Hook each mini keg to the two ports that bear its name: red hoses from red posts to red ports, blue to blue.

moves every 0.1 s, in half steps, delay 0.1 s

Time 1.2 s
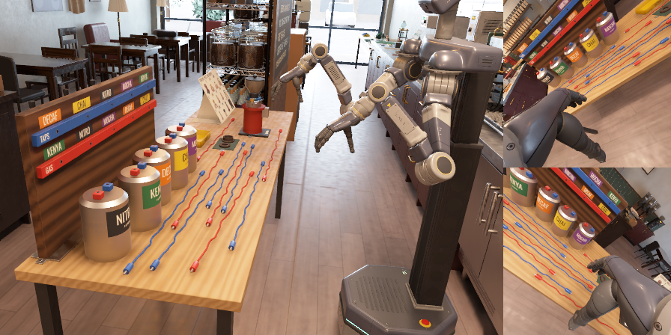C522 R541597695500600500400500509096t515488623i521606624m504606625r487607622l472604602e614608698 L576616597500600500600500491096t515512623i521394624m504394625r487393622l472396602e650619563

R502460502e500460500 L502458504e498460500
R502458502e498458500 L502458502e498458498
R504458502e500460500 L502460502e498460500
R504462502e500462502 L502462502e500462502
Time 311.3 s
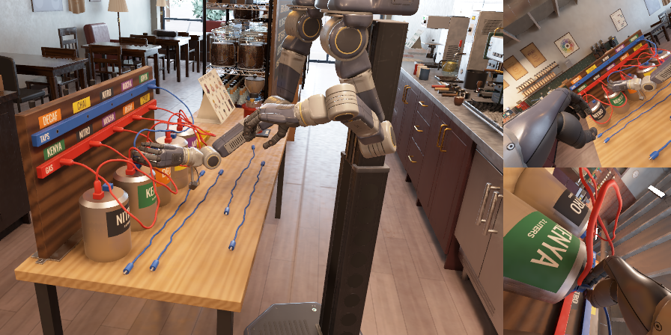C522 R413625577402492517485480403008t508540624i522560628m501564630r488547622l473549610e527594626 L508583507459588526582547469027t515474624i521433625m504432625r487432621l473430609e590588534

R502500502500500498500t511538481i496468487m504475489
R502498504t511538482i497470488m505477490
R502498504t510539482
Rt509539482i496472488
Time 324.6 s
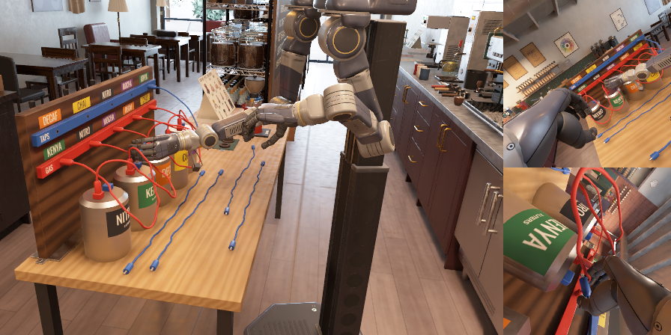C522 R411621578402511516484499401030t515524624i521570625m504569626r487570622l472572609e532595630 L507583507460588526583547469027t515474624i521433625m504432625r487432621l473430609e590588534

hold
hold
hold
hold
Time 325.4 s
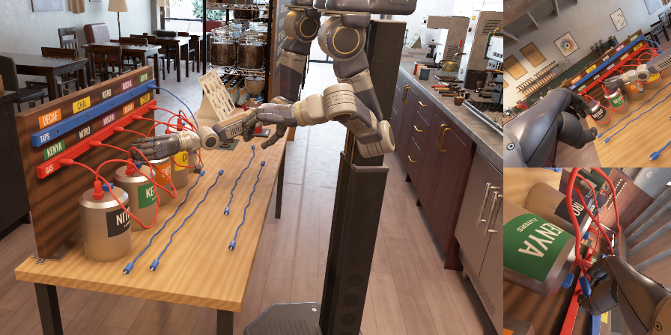C522 R411622577402514516482492402028t515526624i521569625m504569625r487566622l472568609e532595629 L507583507460588526583547469027t515474624i521433625m504432625r487432621l473430609e590588534

R502490502468506497500t502522492i499487497m500493498r500499500l500499500
R500492502468506497500t500508498i500494499r500498500l500498500
R500492502466508497500t499496503i500499501m500499501r500497500l500497500
R502490504466508497500t498492504m500499501r500496500l500496500
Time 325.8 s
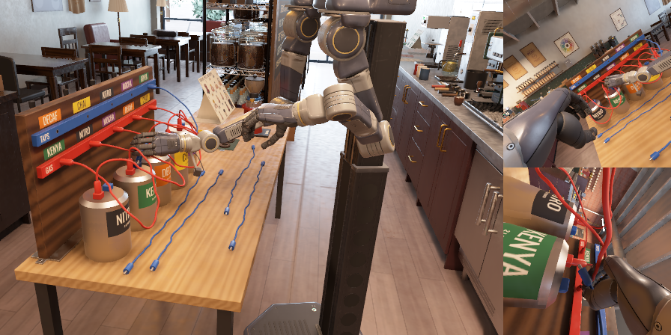C522 R411621577404522517476465409000t518547618i521559623m504562624r487563622l472565609e532595628 L507583507460588526583547469027t515474624i521433625m504432625r487432621l473430609e590588534

R500492504470506497500t498493503i500501501r500496500l500496500
R500494504476504496500t499492503i500503501r500497500l500497500
R498494502482504498500t499495502r500498500l500498500
R498494502488502499500t499487503i500508502m500506501r500508500l500508500
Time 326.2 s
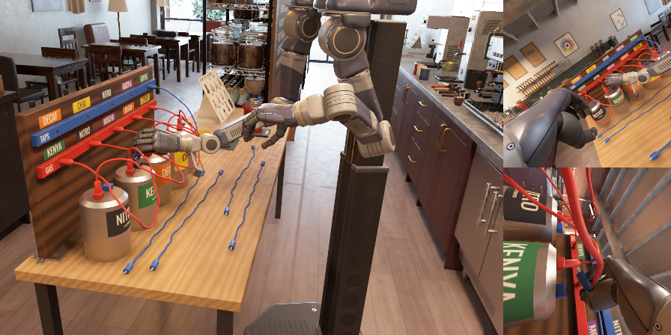C522 R411620578405528515471447420009t516537623i521560624m504561625r487559622l472560609e532595628 L507583507460588526583547469027t515474624i521433625m504432625r487432621l473430609e590588534

R500496502494502501500t499487501i500508501m500507501l500508500
Rt499489501i500504501m500507501l500507500
R502498502500500500500t499494500m500501500
Ri500499500
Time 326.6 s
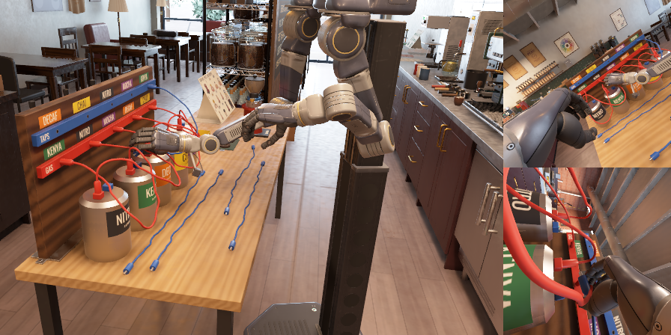C522 R411619578405529515470444423030t515523625i521567626m504568626r487566622l472568609e532595627 L507583507460588526583547469027t515474624i521433625m504432625r487432621l473430609e590588534

Rt499500500m500498500
Rt500501500
Rt500503500
Rt500503500
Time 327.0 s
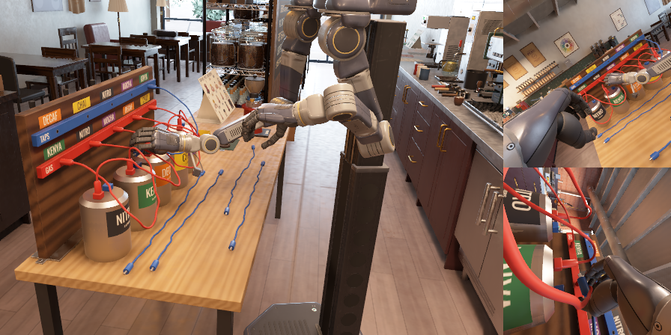C522 R411619578405529515471444423029t515522625i521566626m504566626r487567622l472569609e532595627 L507583507460588526583547469027t515474624i521433625m504432625r487432621l473430609e590588534

Rt500504500
hold
Rt500503500
Rt499502499
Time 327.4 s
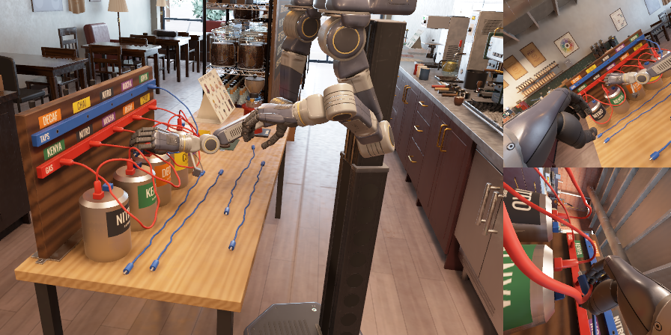C522 R411619578405529515470444423025t515526625i521566626m504566626r487567622l472569609e532595627 L507583507460588526583547469027t515474624i521433625m504432625r487432621l473430609e590588534

Rt499502499
hold
hold
R502492502510498501500t500498500i500503500m500503500r500503500l500503500
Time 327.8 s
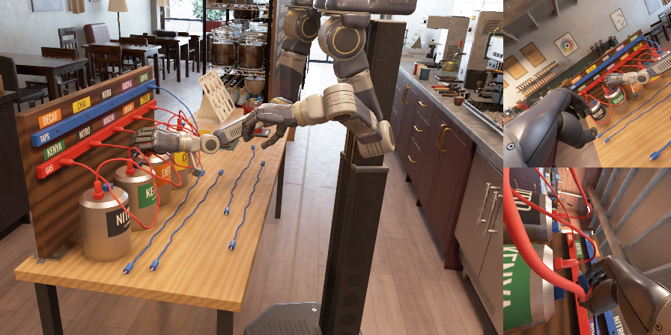C522 R411619578405529515471444423024t515528624i521566626m504566626r487567622l472569609e532595627 L507583507460588526583547469027t515474624i521433625m504432625r487432621l473430609e590588534

R502486504520496502500t500495500i500504500m500504500r500504500l500505500
R505482506524496504500t500494500i500504500m500504500r500504500
R507480505528496503500t500495500i500503500m500503500r500503500l500503500
R505480506532496503500t500496500
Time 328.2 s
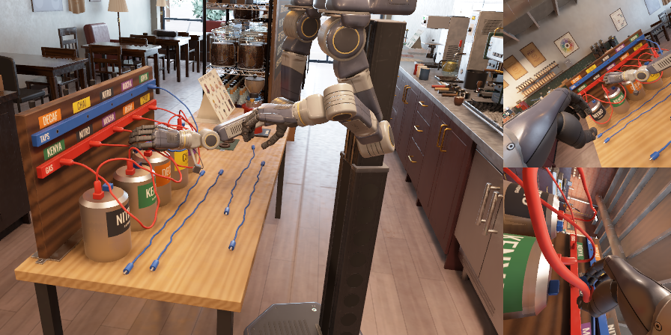C522 R411616579405524517474456414033t515523624i521570626m504570626r487571622l472573609e533595628 L507583507460588526583547469027t515474624i521433625m504432625r487432621l473430609e590588534

R503480506532494503500t500496500i500502500m500502500r500502500l500502500
R505480508530494503500
R505482508530494503500t499497500i500502500m500502500r500502500l500502500
R505482506531494505500
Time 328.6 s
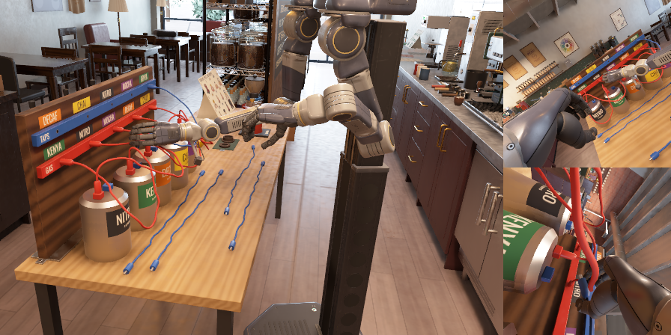C522 R412612580403518518478478405039t515518624i521573626m504573626r487573622l472575609e535595630 L507583507460588526583547469027t515474624i521433625m504432625r487432621l473430609e590588534

R505480508531496505500i500502500m500502500r500502500l500502500
R505480508530496503500
R503482508530494503500t499499500i500502500m500502500r500502500l500502500
R503484510530494503500
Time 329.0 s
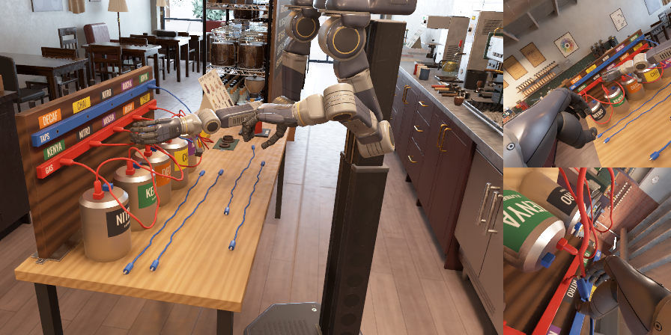C522 R412608581402511518482498402043t515517624i521575626m504575626r487575622l472577609e535595633 L507583507460588526583547469027t515474624i521433625m504432625r487432621l473430609e590588534

R505486510528496503500i500501500
R505488506522496502500l500501500
R504490504518496500500
R502494504510498501500
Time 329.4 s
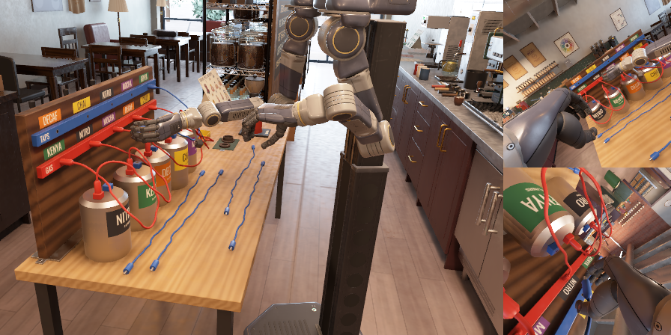C522 R413605583401505516485520403045t515516624i521576626m504576626r487576622l472579609e532595640 L507583508460588526583547469027t515474624i521433625m504432625r487432621l473430609e590588534

R502498502
Rt500501501
hold
Rt500501500
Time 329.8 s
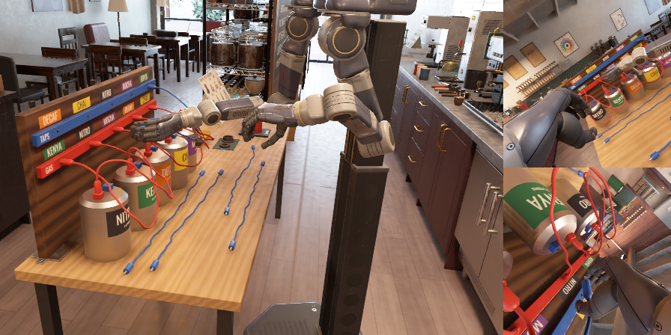C522 R413604583401504515486523404045t515516625i521576626m504576626r487576622l472579609e532595641 L507583507460588526583547469027t515474624i521433625m504432625r487432621l473430609e590588534

hold
hold
Rt500501500
hold
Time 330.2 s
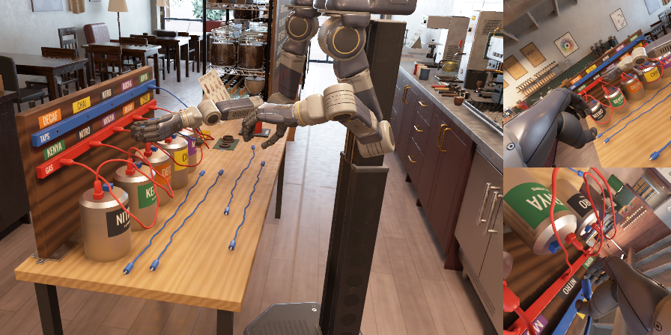C522 R413604583401504515486523404045t515517625i521577626m504576626r487576622l472579609e532595641 L507583507460588526583547469027t515474624i521433625m504432625r487432621l473430609e590588534

hold
hold
R502496500492502499500
R502494500484506497500
R504492498476508496500i500499499
